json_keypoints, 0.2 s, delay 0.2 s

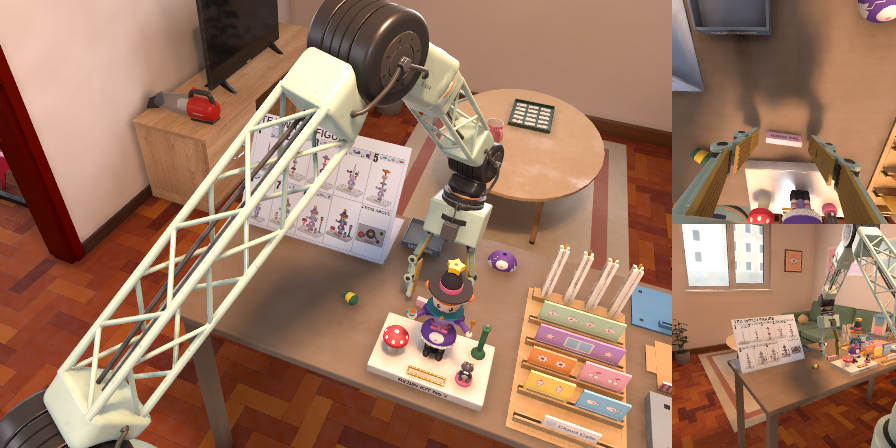R 708 -348 41, -30 3 -95, -12 -99 0, 96. Camera -125 -415 956, 70 27 -66, 38 -92 3
{"arm": {"points": [743.3, -351.9, 155.7, 714.6, -290.4, 41.0, 701.1, -405.6, 41.2]}}

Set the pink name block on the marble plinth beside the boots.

{"arm": {"points": [741.9, -351.5, 152.7, 713.5, -290.2, 37.8, 700.1, -405.3, 38.2]}}
